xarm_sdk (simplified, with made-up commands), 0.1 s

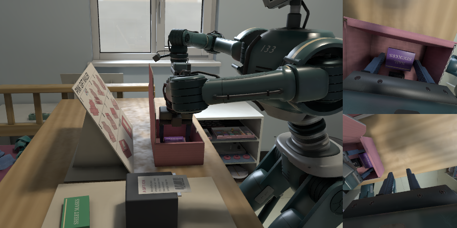R 313 -300 152, -1 0 -100, 0 -100 0, 35. L 344 -149 21, 0 -21 -98, -100 2 0, 80. Base. Camera 484 910 458, -11 -94 -31, -99 11 2
right.set_servo_cartesian([312.8, -300.2, 151.8, 180.0, 0.3, 0.1])
right.set_gripper_position(271)
left.set_servo_cartesian([344.1, -148.5, 21.0, -179.9, -12.2, -91.2])
left.set_gripper_position(615)
base.move(0.0, 0.0, 0.0)

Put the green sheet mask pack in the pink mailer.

left.set_servo_cartesian([343.9, -148.0, 32.0, -179.9, -12.2, -91.2])
base.move(-0.2, -0.2, 0.0)
